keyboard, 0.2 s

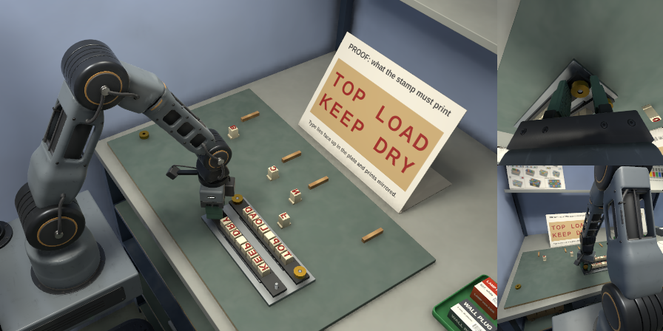R -84 1017 931, 0 100 1, 8 -1 100, 34. Base. Camera 1070, 0 69 73, 100 0 0

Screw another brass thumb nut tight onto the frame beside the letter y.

> x20
